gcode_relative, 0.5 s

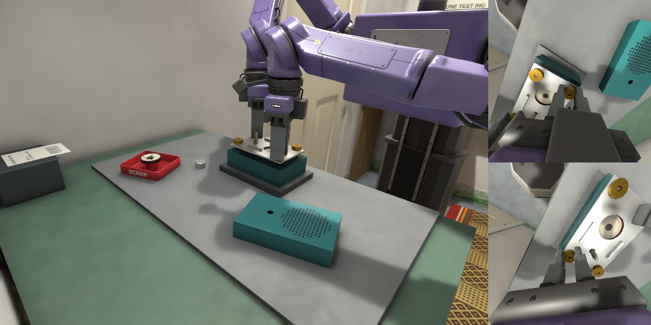R 484 -122 97, 0 1 -100, 53 85 0, 21. L 516 12 97, 1 0 -100, 79 61 1, 21. Base. Camera 866 448 325, -47 -78 -42, -86 51 2

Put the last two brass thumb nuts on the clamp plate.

T1 G91 G1 X0.0 Y0.0 Z0.0 A0.0 B0.1 C1.0 S36.2
T2 G91 G1 X-0.3 Y-0.3 Z-0.1 A0.1 B-0.4 C1.0 S36.3
